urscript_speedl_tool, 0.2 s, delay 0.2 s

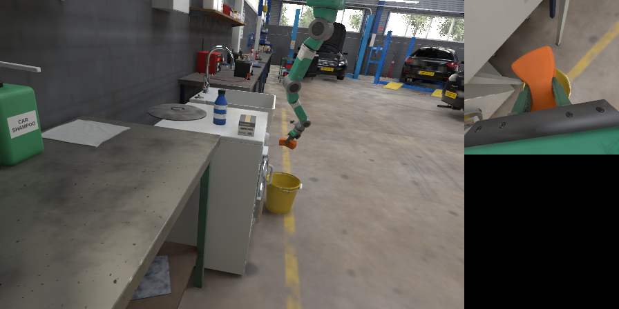R 502 720 2090, -35 88 33, 69 0 72, 37. Base. Camera 1298, 4 38 92, 100 -9 0

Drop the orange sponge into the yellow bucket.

speedl(in_tool([-0.028, -0.015, 0.029, 0.00, 0.03, -0.05]), a=5)
rq_move(171)
set_base([0.000, 0.000, 0.00])
